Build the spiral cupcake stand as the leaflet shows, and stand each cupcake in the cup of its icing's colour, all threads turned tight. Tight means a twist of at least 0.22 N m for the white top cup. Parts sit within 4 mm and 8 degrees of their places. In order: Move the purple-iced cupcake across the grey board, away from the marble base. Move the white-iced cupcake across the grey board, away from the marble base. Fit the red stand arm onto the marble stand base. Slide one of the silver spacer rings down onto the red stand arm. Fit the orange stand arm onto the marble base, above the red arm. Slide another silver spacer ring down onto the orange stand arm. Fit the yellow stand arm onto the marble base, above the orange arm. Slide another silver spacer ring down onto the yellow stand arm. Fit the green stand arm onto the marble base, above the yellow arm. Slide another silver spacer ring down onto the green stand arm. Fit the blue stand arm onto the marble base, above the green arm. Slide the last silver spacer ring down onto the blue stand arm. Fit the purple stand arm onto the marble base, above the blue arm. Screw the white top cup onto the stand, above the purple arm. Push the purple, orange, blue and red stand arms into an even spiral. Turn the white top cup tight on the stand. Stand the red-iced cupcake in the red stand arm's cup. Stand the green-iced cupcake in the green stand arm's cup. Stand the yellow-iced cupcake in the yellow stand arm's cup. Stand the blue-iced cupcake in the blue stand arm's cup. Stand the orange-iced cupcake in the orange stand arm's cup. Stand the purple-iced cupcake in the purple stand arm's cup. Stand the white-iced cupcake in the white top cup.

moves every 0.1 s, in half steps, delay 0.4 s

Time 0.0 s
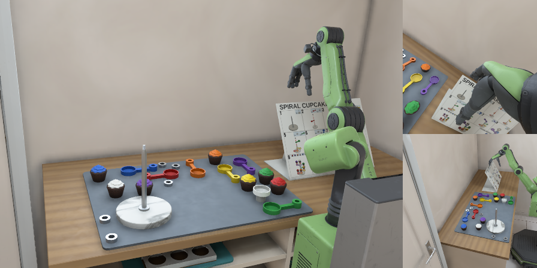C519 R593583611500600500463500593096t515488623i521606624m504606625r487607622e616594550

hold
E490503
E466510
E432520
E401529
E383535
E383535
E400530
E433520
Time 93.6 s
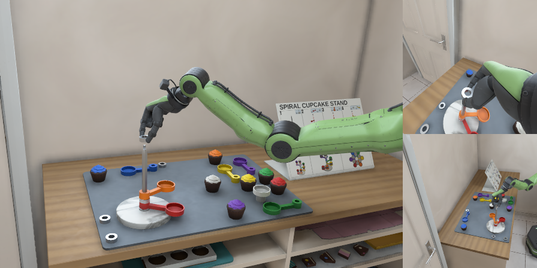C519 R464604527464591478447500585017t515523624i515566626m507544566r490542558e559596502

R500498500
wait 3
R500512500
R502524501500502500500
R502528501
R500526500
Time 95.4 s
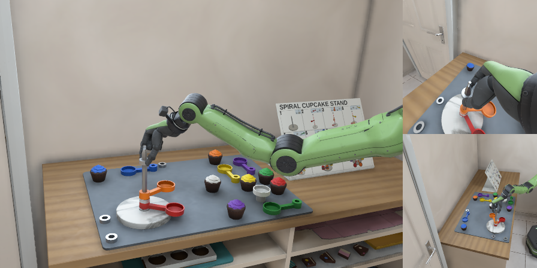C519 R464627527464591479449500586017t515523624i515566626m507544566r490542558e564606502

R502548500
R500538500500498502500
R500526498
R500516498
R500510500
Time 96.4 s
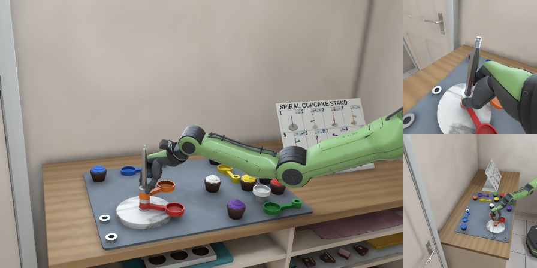C519 R464645527463590478448500586017t515523625i515566626m507544566r490542558e567613501

Rt501505499i501495498
Rt500502500i500498500
Rt500499500i500501500
Rt500498500i500502500
Rt500497500i500503500
Rt500496500i500504500
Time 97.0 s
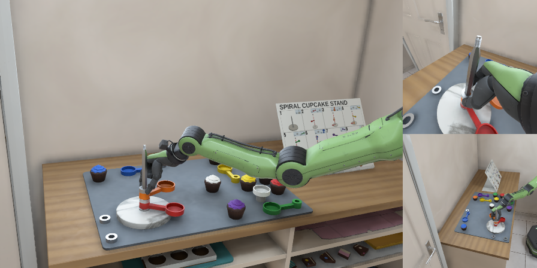C519 R464645527463590478448500586017t515523625i516566625m507544566r490542558e567613501

Rt500490500i500513500m500500504r500499504
Rt500493500i500511500m500500506r500499505
Rm500500506r500499506
Rm499500504r500499504
Rm499500503r500499503
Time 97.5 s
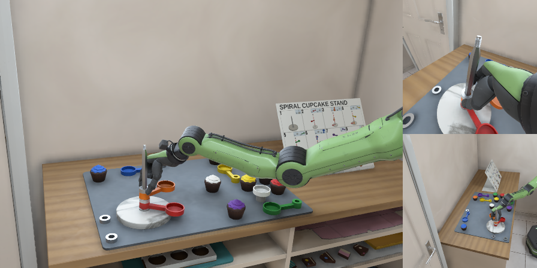C519 R464645527463590478448500586025t515518625i515572626m507544567r490542559e567613501

Rr500500502
R502498501500500498500m500500501
R514492515499506494500
R527484534498512492500
R542478553499518488500
R556476566498522484500
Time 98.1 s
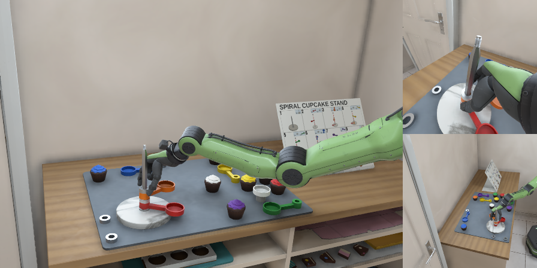C519 R464645527464591478448500586034t515513625i515580626m506544574r490540566e567612501

R566478574499524482500
R573482576499526480500
R577486575499528482500
R581490574502528483500
R583498574501526481500
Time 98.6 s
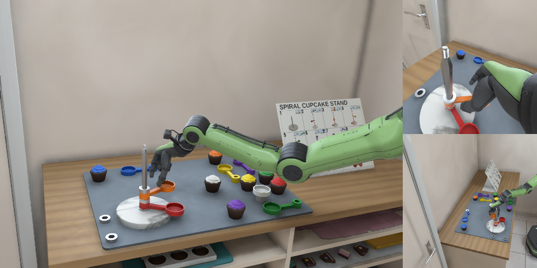C519 R475641539470594482462506592034t515513625i515580626m506544574r490540566e570611509

R584502571501528481500
R586508569502530483500
R587514567504530484500
R587518565504532484500
R586524563505534486500
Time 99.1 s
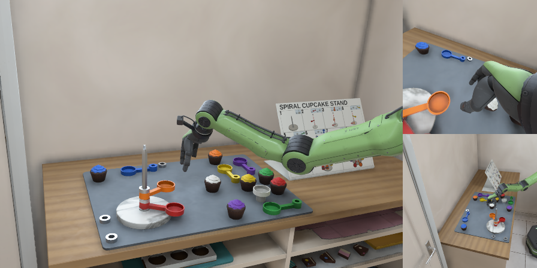C519 R497638560483598488488510599034t515513625i515580626m506544574r490540566e577610520

R585534559505536486500
R582540554503536489500
R576546547504536491500
R570548540504536493500
R557542531505530495500
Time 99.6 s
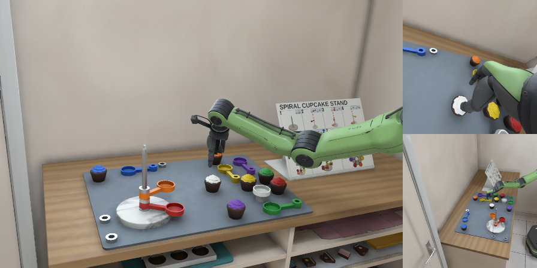C519 R520644578494600495520506598034t515513625i515580626m506544574r490540566e587610529

R540532519503522497500
R520520507501512498500
R506506500
hold
hold
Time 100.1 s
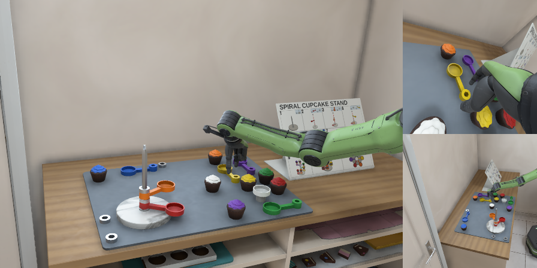C519 R538655589500600499549501587034t515513625i515580626m506544574r490540566e592611533

hold
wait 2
R500516500500498500500t500505500i500495500
R500532500500494500500
R500534500500494500500t500505500i500495500
R500526500500496500500t500505500i500494500
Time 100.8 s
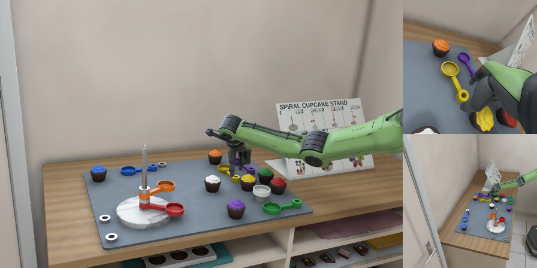C519 R540657590500600500552500585034t515513625i515580626m506544574r490540566e592611533

R500516500500496502500i500494500
Rt500504500i500494500
R500500498t500505500i500494500
R500500500500500500500t500505500i500494500
Rt500505500i500494500
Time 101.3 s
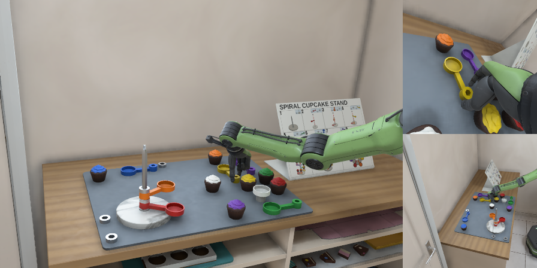C519 R540664590500600499549500587024t515519625i515573626m506544574r490540566e593613531

Rt500504499i500495499
Rt500512497i501488496m500500498r500500498
Rt501520494i502481493m500500497r500500497
R502496500t502523493i503479492m500500497
R512478507501508498500t502523493i504479493m500500497r500500497
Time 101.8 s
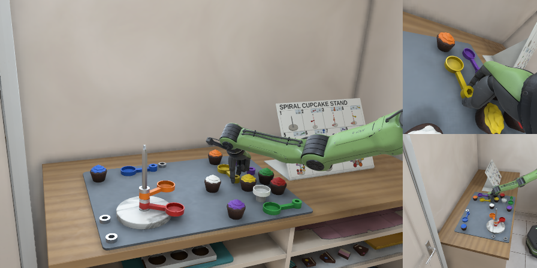C519 R540664590500600500548500588017t515524625i515567626m506544574r490540566e593614531

R523454519501516496500m500500497r500500497
R535434532499526496500m500500497
R547422538499532496500m500500497r500500497
R554418540499534496500
R555422538500532498500t502521494i502478492m500500497r500501497
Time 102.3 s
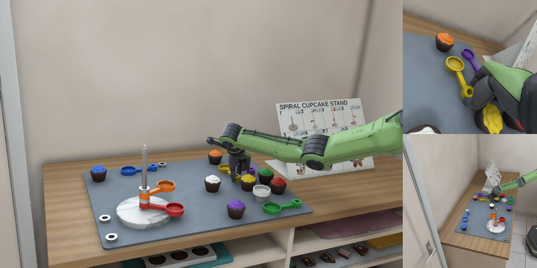C519 R542661591501600500551499586014t515525624i516565625m506544570r490540562e593611533

R547436529500526498500
R534454518500516498500t503521494m500500497r500501498
R519476510500508498500
R507492502m500501498r499501499
hold
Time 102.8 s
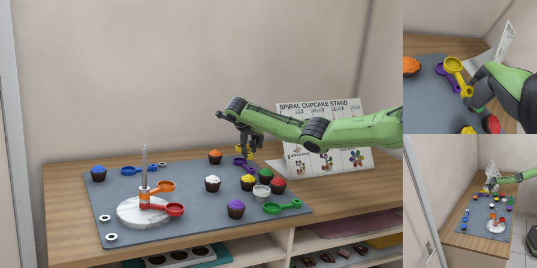C519 R554641602503600499574499568014t515526624i516566625m506544566r490541558e593599540

hold
R500494498
R500482498e500484500
R500466500e500466500
R500454500e500456500
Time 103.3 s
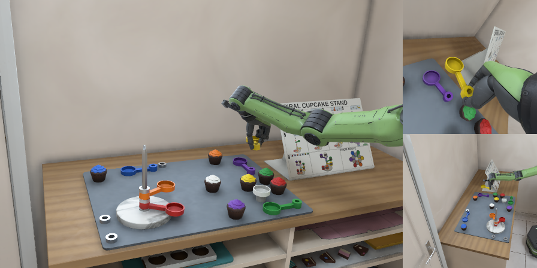C519 R558637603504600498577498564015t516526624i516566625m506545563r489542556e594597541

R500446498e500454502
R500450500e500454502
R500454500e500456500
R500462500e500458498
R500474500e500468498
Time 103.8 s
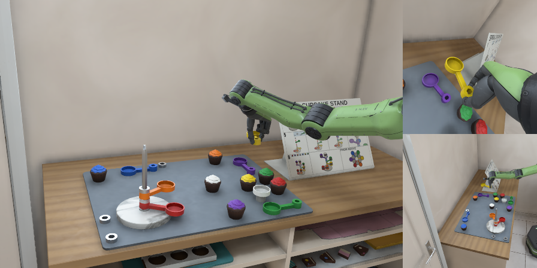C519 R558629603504600498577498564015t516526624i516566625m506545563r489542556e594589542

hold
R500500498
hold
hold
hold
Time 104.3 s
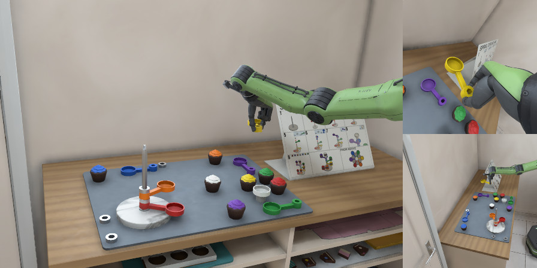C519 R558619603504600498577498564015t516526624i516566625m506545563r489542556e594579541

B500500502
B500500511
B500500526
R495498497 B500500542
R495498495 B500500555
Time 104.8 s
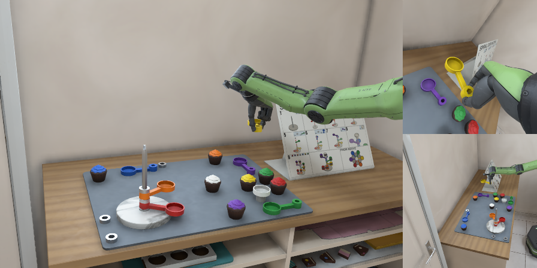C519 R558619603504600498577498564015t516526624i516566625m506545563r489542556e594580541

R497498494 B500500564
B500500570
R500500498 B500500571
B500500570
B500500566
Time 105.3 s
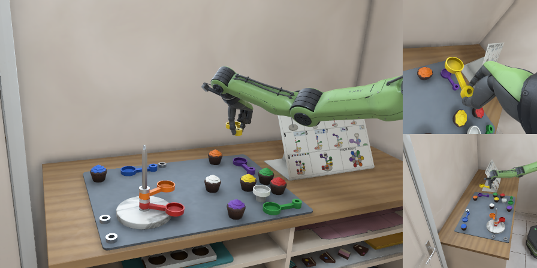C519 R530619585504600498565499576015t516526624i516566625m506545563r489542556e576580530

B500500559
Rt501522494r500501499 B500500547
R502498502 B500500534
B500500519
R501498504 B502500505
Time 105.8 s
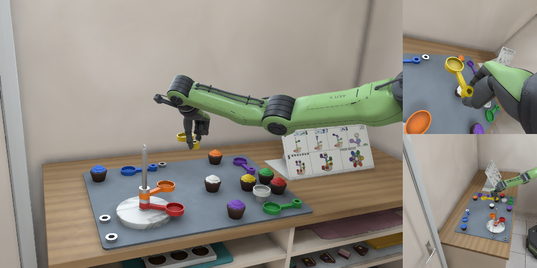C519 R495619548504600500544498590015t516526624i516566625m506545563r489542556e554580507

R501498504 B507500495
B516500490
B525500485
B534499481
B542499476
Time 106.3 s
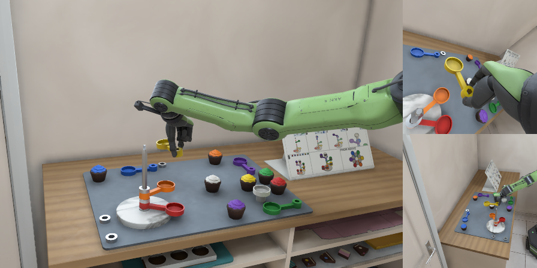C519 R488619538504600500538498592015t515526624i516566625m506545563r489543555e548580500

R500500502500502500500 B549499473
B555499470
B560498466
B564498464
B567498463
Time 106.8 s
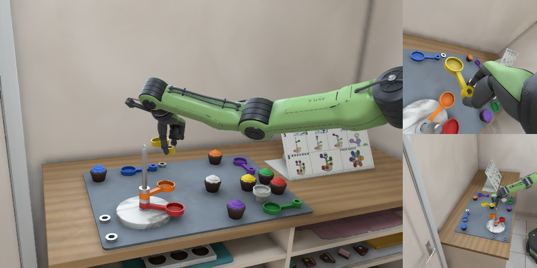C519 R479619542504600499546499589015t515526624i516566625m506545563r489543555e537580499

B569497462
B569497460
B569497462
B567498465
B564498466
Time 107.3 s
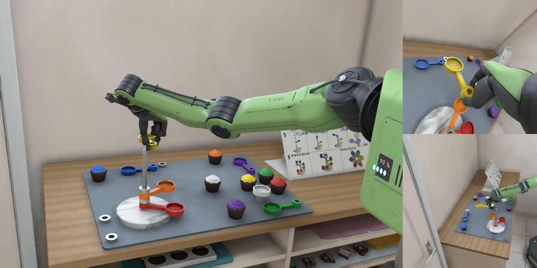C519 R463619550504600499559498581015t515526624i516566625m506545563r489543555e516580499

B560498467
B555498468
B549498473
B542499477
B534499483
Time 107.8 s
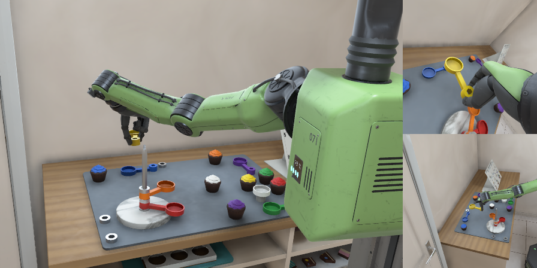C519 R451619558504600498569498573015t515526624i516566625m506545563r489543555e495580502

R500498498 B526499486
R502498498 B518499491
B508499496
R504498499
hold
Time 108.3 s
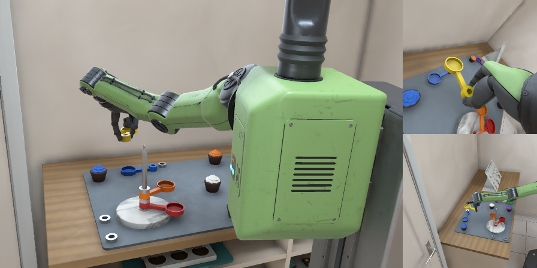C519 R443619565504600498575498567015t515526624i516566625m506545563r489543555e482580505

hold
hold
hold
hold
hold
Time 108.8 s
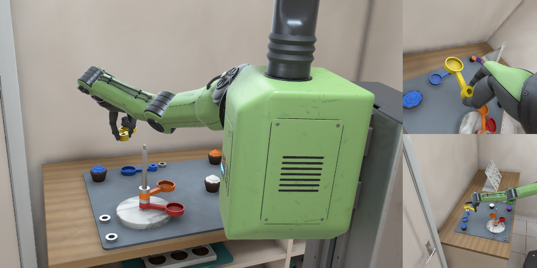C519 R443619565504600498575499566015t515526624i516566625m506545563r489543555e481580505

R495518485500504500500 B500500500
R487540470502508500500
R481562459502508500500
R478574454502506500500
R480584455502504502500
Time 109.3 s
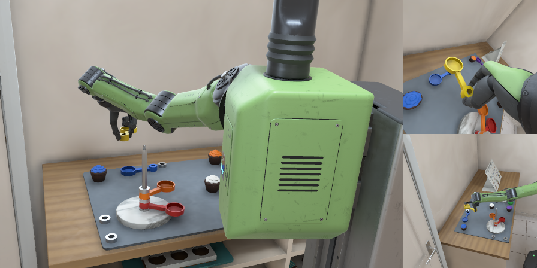C519 R442620565503600498576499565015t515526624i516566625m506545563r489543555e481580504

R483588457
R483588461501498504500t503522493
R485584466501496504500
R490568473501496504500
R494548481501496504500
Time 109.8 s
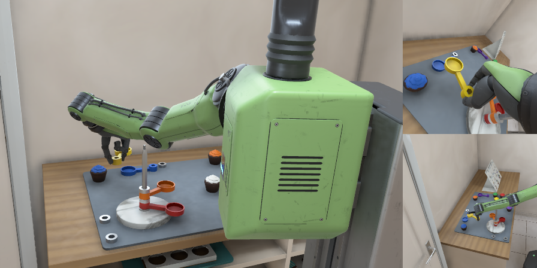C519 R437641553503600500579498561015t515526624i516566625m506545563r489543555e478591497

R496524489
R499508496
R500500500
hold
hold
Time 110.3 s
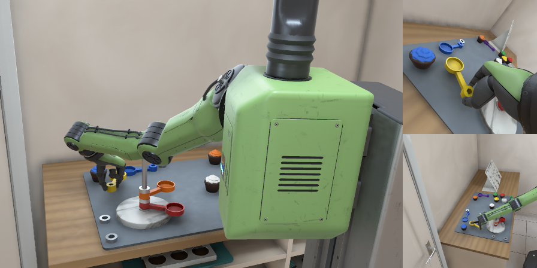C519 R435657547500600500577500564015t516526624i516566625m506545563r489543555e478597492

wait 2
R500512500500492500500
R500526500500486500500
R500530498500484500500
R500524498500486500500
R500516500500490500500
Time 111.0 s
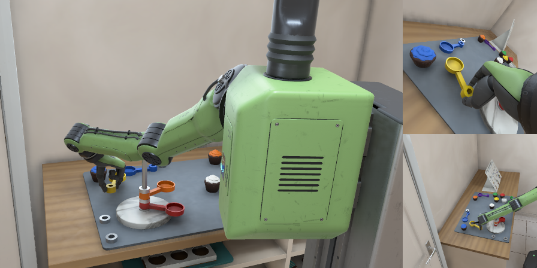C519 R434659547500600500574500567015t516526624i516566625m506545563r489543555e478598492

R500510500500494500500
R500506500500496500500
hold
hold
hold
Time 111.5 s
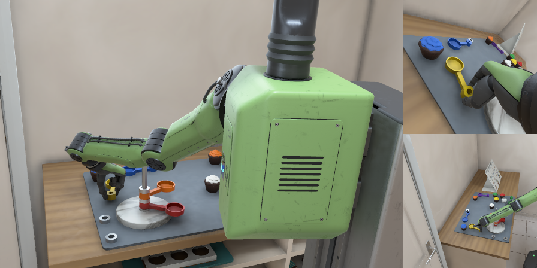C519 R434664547500600500568500574015t516526624i516566625m506545563r489543555e480600491

Rt500511497i501489497
Rt501500500i500499500
Rt500499500i500502500
Rt500498500i500503500
Rt500497500i500504500
Rt500493500i501508500m500499503r500499502
Rt499490500i500511500m500500506r500499505
Rm500500506
Rm500500506r500499505
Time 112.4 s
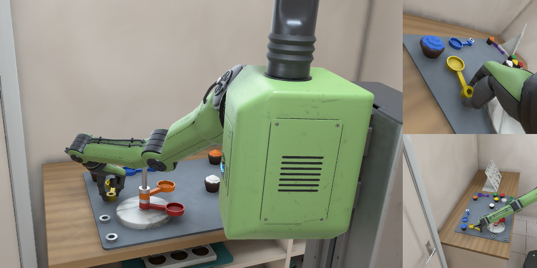C519 R434664547500600500567500574019t516523624i515569626m506545563r489543555e480601491

Rt500499500m500499505r501499505
Rm500499504
Rm500500503r500499504
R498498498503502503500r500499502
R496496499509504506500m500500501
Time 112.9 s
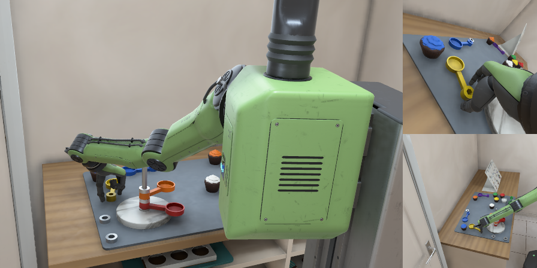C519 R434664547500600500567500574034t515513624i515580626m506544570r489542561e480601491

R498492498515508511500
R498488498517510515500
R500488498518510517500
R501488496518510517500
R505486495518510517500
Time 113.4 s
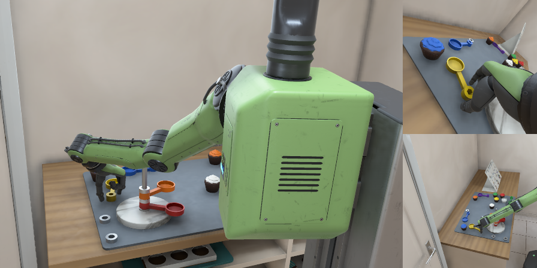C519 R434664547497600504569499573034t515513624i515580626m506544574r490540566e483603491

R507484494520512518500
R509484494518512519500
R509486494516508517500
R507490494511506512500
hold
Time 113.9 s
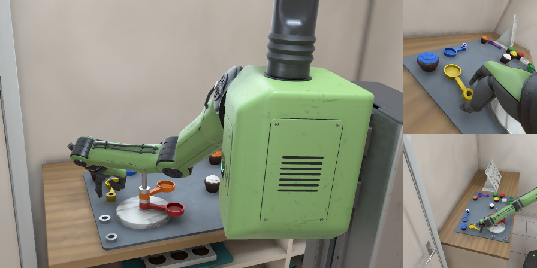C519 R434660547483596523576498565034t515513624i515580626m506544574r490540566e493607493

hold
hold
hold
hold
hold
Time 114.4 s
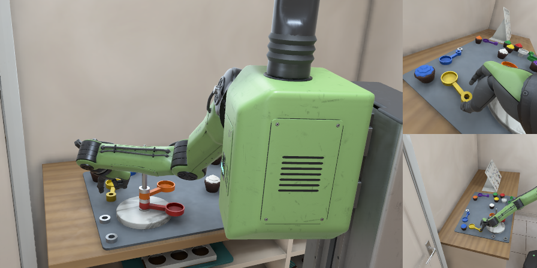C519 R435657546474591534580500560034t515513624i515580626m506544574r490540566e498608494

hold
R500516502500490500500t500505500i500495500
R503532503500480500500
R502534502500480500500t500505500i500495500
R500526500500484500500t500504500i500494500
R500516500500490500500t500504500
R500508500t500504500i500494500
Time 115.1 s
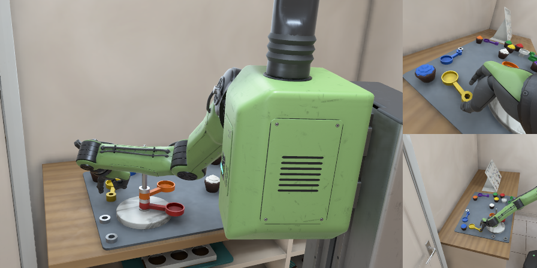C519 R435660546473591532577500564030t515515624i515578626m506544574r490540566e500609494

R500502500500498500500t500504500i500494500
Rt500504500i500494500
Rt500504500i500494500
Rt500501500i500498500
Rt500508498i501491497m500500499r500500499
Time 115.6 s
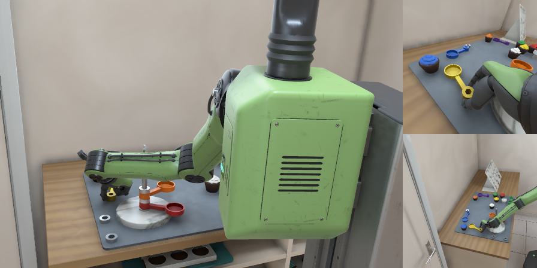C519 R435665546470591529570500572020t515522624i515570626m506543574r490540566e502610494

Rt501517495i502483494m500500497r500500497
R500496500t501522493i503479492
R500478500502506498500t502522494i503480493m500500497r500500497
R500454500503510495500m500500497r500500497
R493428495503510495500m500500497
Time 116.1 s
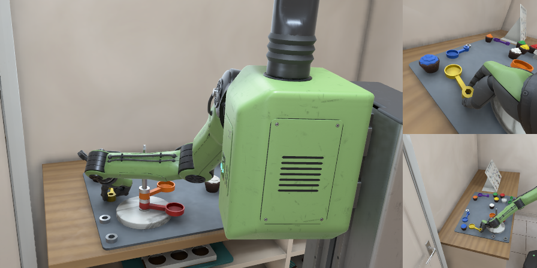C519 R435665546470591529569500572015t515524624i515565625m506544572r490540564e502610494

R484412491503506495500m500500497r500500497
R476406485504500499500
R472406482505496503500m500500497r500501497
R473410479506494509500
R475414481508492510500
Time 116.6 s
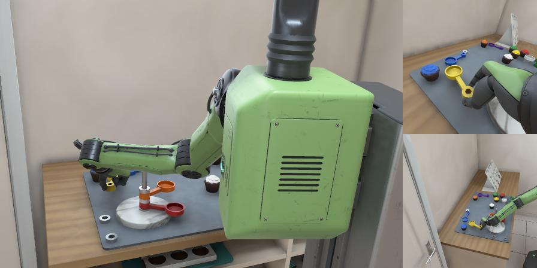C519 R433651546475591533574496567015t515525624i515565625m506544568r490540560e499606497

R480430484506494511500m500500497r500501498
R485448487506496509500
R492474493503498505500
R498492498m500501499r500501499
R500500500
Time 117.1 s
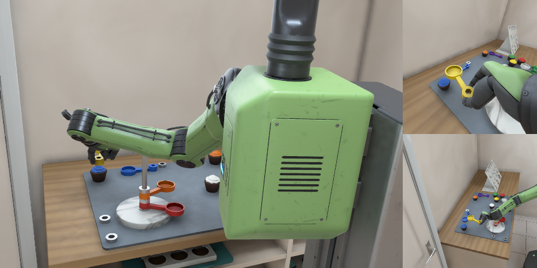C519 R426627541466587536570497571015t515525624i515565625m507544565r490542557e496601500

hold
hold
R500492498e502492500
R500480500e502480500
R502464500e502466502
R502454500e500458502
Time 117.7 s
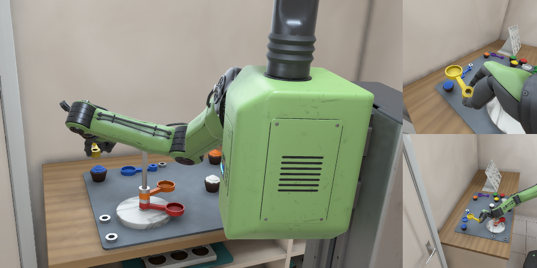C519 R425624540464586537570498572015t515525624i515565625m507545563r490543555e496600501

R502444498e498454502
R500450498e498456502
R500456500e500458500
R500458500e502458500
R502454500e500456502
